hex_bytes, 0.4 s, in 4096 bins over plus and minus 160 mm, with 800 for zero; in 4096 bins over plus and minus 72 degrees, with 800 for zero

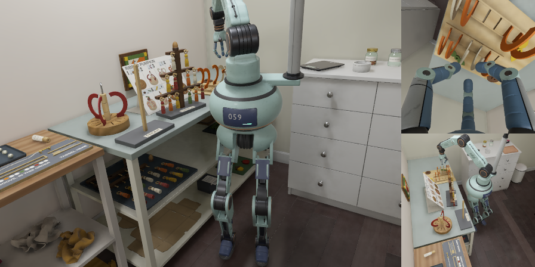R 118 297 1881, 11 99 12, -82 2 57, 30, tips 0 -23 147, 20 12 146, -20 12 147. Base. Camera 1283, -3 40 92, 100 7 0

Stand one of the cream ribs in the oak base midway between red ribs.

7517B99D37FB7FE7FEC94800800800800800800800800800800800800
